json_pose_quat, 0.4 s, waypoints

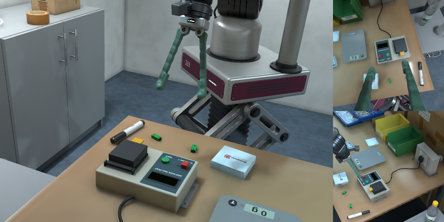R 335 258 199, 24 26 -94, 71 -71 -1, 81. Camera 682 944 521, -37 -81 -44, -92 38 7
{"arm": {"position": [0.335, 0.258, 0.199], "rotation": [0.073, -0.909, -0.377, -0.164], "gripper": 0.081}}

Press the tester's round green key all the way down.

{"arm": {"position": [0.335, 0.256, 0.199], "rotation": [0.069, -0.910, -0.374, -0.167], "gripper": 0.096}}
